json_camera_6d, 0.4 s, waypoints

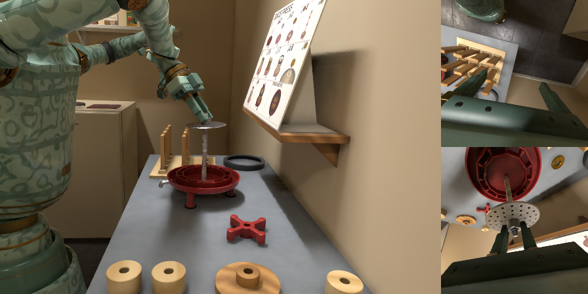R -42 -81 853, 55 83 -2, 37 -22 90, 26. L -222 -234 1241, -4 97 24, -10 -25 96, 110. Base. Camera 362, 4 -97 -24
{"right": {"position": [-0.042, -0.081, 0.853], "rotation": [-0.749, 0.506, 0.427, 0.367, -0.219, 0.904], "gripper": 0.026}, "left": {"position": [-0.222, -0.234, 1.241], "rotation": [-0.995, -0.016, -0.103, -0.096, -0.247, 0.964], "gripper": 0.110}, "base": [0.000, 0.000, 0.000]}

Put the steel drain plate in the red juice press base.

{"right": {"position": [-0.046, 0.009, 0.876], "rotation": [-0.749, 0.507, 0.427, 0.367, -0.220, 0.904], "gripper": 0.000}, "left": {"position": [-0.222, -0.233, 1.241], "rotation": [-0.995, -0.016, -0.103, -0.096, -0.247, 0.964], "gripper": 0.110}, "base": [0.000, 0.000, 0.000]}
